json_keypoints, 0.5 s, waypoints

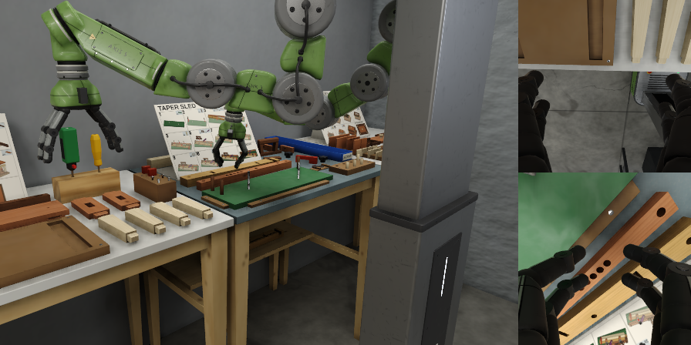R 603 -31 84, 11 5 -99, 69 72 11, 40, tips 18 -27 146, 18 28 146, -18 28 146, -18 -27 146. L 411 528 243, 0 0 -100, 0 -100 0, 126, tips 18 74 147, 18 -74 147, -18 -74 147, -18 74 147. Base. Camera -465 826 436, 70 -66 -27, -68 -73 1
{"right": {"points": [590.6, -36.7, 203.5, 583.0, -52.3, 81.1, 623.9, -9.4, 87.6], "thumb": [18.4, -27.5, 146.2], "index": [18.4, 28.1, 146.3], "middle": [-18.4, 27.6, 146.2], "ring": [-18.4, -27.4, 146.2]}, "left": {"points": [411.3, 528.6, 362.7, 411.0, 455.1, 243.0, 411.0, 601.2, 242.4], "thumb": [18.4, 74.0, 146.6], "index": [18.4, -74.1, 146.5], "middle": [-18.4, -74.1, 146.5], "ring": [-18.4, 74.1, 146.5]}, "base": [0.0, 0.0, 0.000]}

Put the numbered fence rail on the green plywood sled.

{"right": {"points": [605.2, -111.2, 185.6, 597.6, -113.2, 62.2, 656.1, -106.2, 73.0], "index": [18.4, 28.2, 146.2], "middle": [-18.4, 27.7, 146.1], "ring": [-18.4, -27.5, 146.1]}, "left": {"points": [411.1, 527.5, 363.0, 411.0, 454.5, 243.0, 411.1, 600.6, 243.0]}, "base": [-0.4, -0.3, 0.000]}
